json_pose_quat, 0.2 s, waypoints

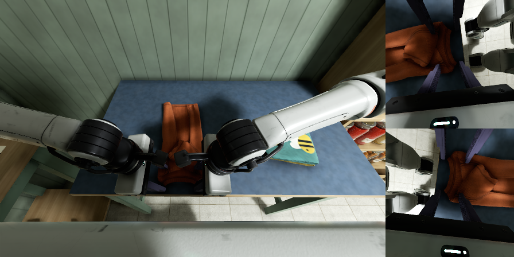R 285 -18 21, 9 23 -97, 100 -1 9, 53. L 287 95 20, 8 -23 -97, -100 1 -9, 56. Base. Head 0 54. Camera 143 0 479, 58 0 -81, 0 -100 0
{"right": {"position": [0.285, -0.018, 0.021], "rotation": [0.049, -0.700, -0.703, -0.111], "gripper": 0.053}, "left": {"position": [0.287, 0.095, 0.020], "rotation": [0.050, 0.695, -0.708, 0.112], "gripper": 0.056}, "base": [0.000, 0.000, 0.000], "head": [-0.002, 0.950]}

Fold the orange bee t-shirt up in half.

{"right": {"position": [0.285, -0.018, 0.020]}, "left": {"position": [0.287, 0.095, 0.018]}}
